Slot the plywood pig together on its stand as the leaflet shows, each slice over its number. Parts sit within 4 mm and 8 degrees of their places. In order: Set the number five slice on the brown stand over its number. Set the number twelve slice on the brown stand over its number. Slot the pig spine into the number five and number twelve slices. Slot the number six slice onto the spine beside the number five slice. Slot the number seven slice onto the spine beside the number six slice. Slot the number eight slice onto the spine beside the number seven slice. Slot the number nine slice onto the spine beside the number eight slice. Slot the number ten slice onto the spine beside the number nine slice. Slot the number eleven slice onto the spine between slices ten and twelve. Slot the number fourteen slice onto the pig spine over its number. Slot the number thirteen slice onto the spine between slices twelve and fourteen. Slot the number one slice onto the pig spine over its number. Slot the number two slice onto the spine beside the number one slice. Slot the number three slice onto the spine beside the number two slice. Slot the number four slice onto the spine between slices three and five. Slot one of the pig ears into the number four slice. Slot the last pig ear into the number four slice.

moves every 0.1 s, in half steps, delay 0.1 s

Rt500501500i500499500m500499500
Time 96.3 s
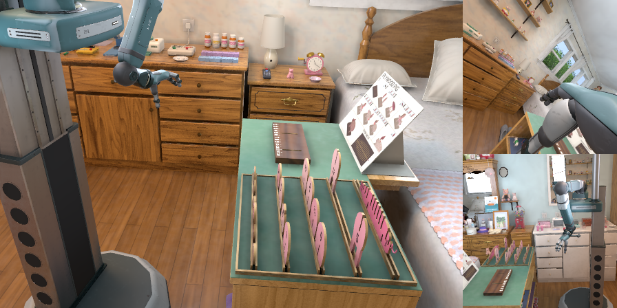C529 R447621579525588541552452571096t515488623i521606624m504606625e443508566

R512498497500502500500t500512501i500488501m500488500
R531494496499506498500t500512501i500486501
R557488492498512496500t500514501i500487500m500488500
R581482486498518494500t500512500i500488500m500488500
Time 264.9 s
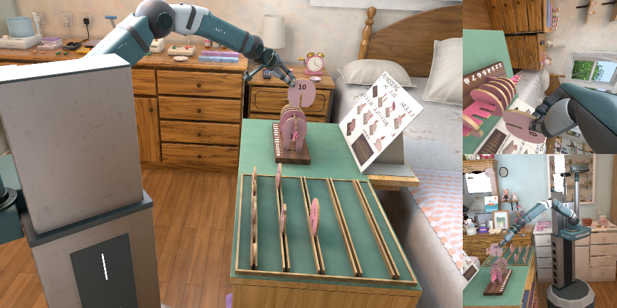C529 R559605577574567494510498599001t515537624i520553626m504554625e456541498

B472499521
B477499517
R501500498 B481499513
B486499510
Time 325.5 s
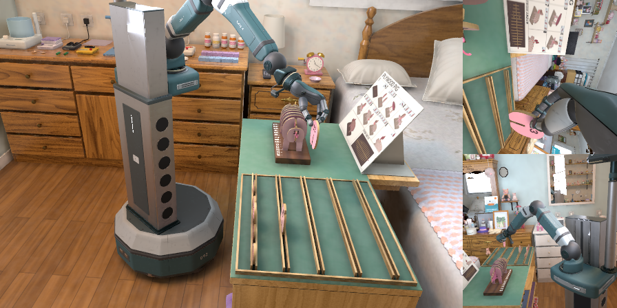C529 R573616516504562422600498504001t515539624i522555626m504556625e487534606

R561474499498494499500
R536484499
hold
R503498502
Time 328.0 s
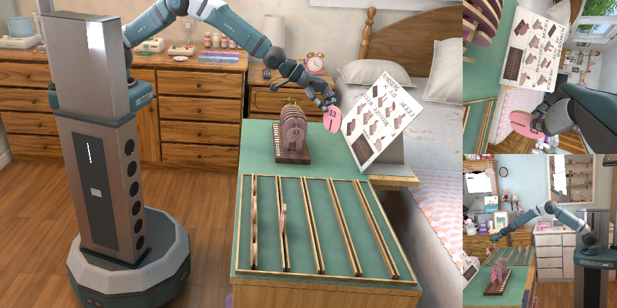C529 R584611533540561432587498550001t514539624i520554625m504555625e462539574

B425495566
B424495567
R501500502 B423495567
B422495566
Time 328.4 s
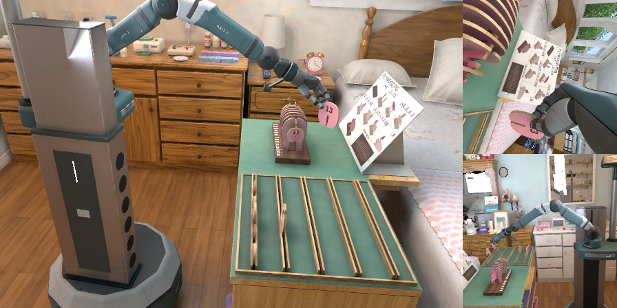C529 R581611541553562441575498566001t514539624i520554625m504555625e454539557

B421495568
R500500500500500500500 B423495567
R500500502 B424495567
B424495566
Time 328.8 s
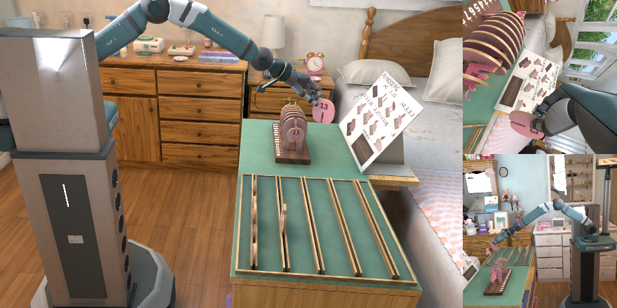C529 R577611547563562453561497579001t514539624i520554625m504555625e449539538

B425495565
B427495563
B428495562
B431495558
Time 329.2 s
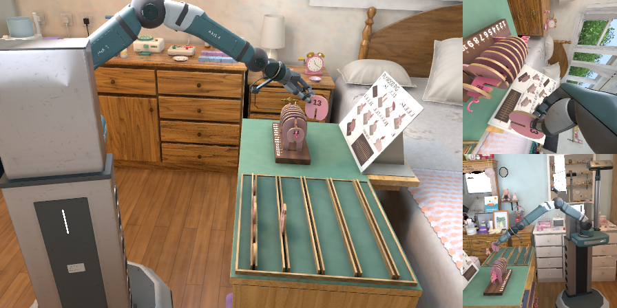C529 R572611553571562466544498590001t514539624i520554625m504555625e448539519

B434496556
B437496552
R502500500 B440496550
B444497547
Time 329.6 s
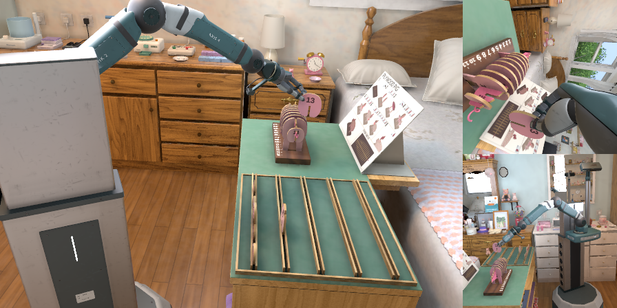C529 R566611557576562479528498596001t514539624i520554625m504555625e450539502

R500500500 B448497542
B452498539
B455498535
B460498531
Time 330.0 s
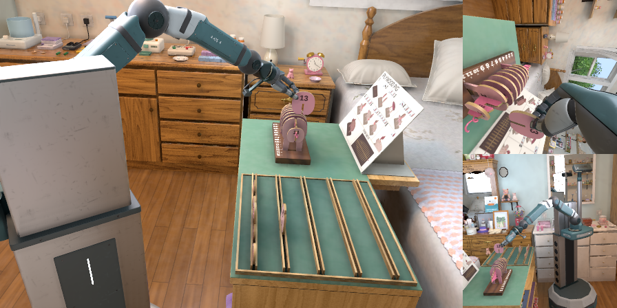C529 R561611560578562490515498599001t514539624i520554625m504555625e453539489

R500500500 B464499528
B469499522
B474499518
R501500498 B480499514
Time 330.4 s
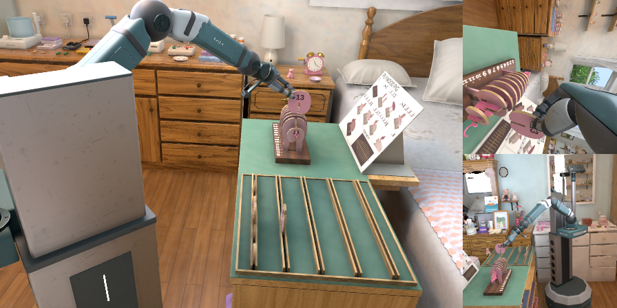C529 R558611561579562497505498600001t514539624i520554625m504555625e457539480

R500500500 B485500510
B490500507
B494500505
hold
